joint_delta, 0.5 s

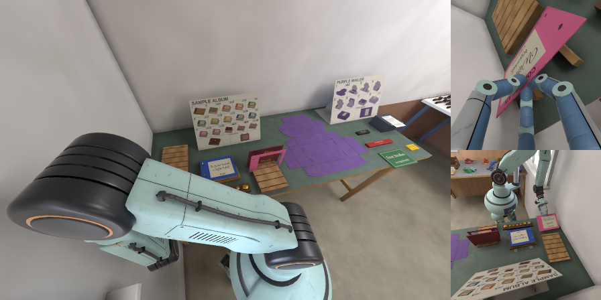R joints -49 42 136 -109 62 1, 385 165 81, 78 -33 -54, -50 21 -84, 0, tips 0 -9 147, 6 5 146, -6 5 146. Torso joints 302. Base. Head -43 50. Camera 27 157 731, 47 -45 -76, -69 -73 0

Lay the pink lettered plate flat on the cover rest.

R487576477487516556499t500507497i493494496m507495496 E501500
